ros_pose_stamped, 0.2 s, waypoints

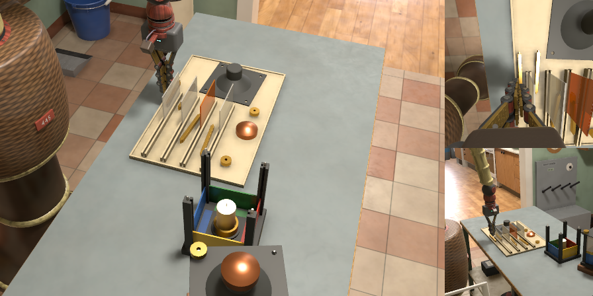R 385 264 64, 1 0 -100, 98 18 1, 0. Base. Camera 977 -570 881, -31 62 -72, 88 47 2
pose: {position: {x: 0.3849, y: 0.2636, z: 0.0641}, orientation: {x: 0.642, y: 0.766, z: 0.003, w: 0.004}}
gripper: {position: 0.0000}
base: {forward: 0.0000, left: 0.0000, turn_left: 0.000}

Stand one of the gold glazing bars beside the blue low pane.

pose: {position: {x: 0.3798, y: 0.3054, z: 0.0668}, orientation: {x: 0.642, y: 0.767, z: 0.003, w: 0.002}}
base: {forward: 0.0002, left: 0.0000, turn_left: 0.000}
